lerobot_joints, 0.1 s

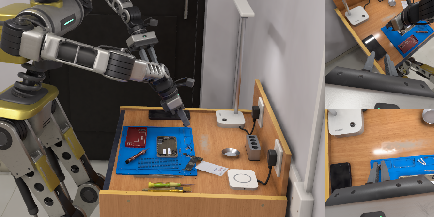R joints 77 -7 -110 71 -129 58 76, 489 133 43, 47 18 -87, 35 -94 0, 8. L joints 44 112 -66 143 -98 28 2, 319 294 190, 50 -36 -79, -57 -82 0, 28. Torso joints 388. Base. Camera 797 -1607 825, -20 90 -38, 97 23 3
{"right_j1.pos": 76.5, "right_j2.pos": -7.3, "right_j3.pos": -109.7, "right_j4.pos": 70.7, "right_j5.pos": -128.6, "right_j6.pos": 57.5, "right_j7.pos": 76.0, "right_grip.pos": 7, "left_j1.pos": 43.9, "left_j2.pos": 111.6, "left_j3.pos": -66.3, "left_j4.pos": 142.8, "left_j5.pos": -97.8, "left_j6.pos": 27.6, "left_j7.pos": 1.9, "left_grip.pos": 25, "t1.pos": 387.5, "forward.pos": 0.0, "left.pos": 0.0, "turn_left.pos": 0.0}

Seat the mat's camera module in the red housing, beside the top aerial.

{"right_j1.pos": 78.6, "right_j2.pos": -3.4, "right_j3.pos": -111.3, "right_j4.pos": 80.3, "right_j5.pos": -130.8, "right_j6.pos": 60.0, "right_j7.pos": 82.7, "right_grip.pos": 5, "left_j1.pos": 43.8, "left_j2.pos": 111.5, "left_j3.pos": -66.3, "left_j4.pos": 142.8, "left_j5.pos": -98.0, "left_j6.pos": 27.5, "left_j7.pos": 2.0, "left_grip.pos": 25, "t1.pos": 388.0, "forward.pos": 0.0, "left.pos": 0.0, "turn_left.pos": 0.0}
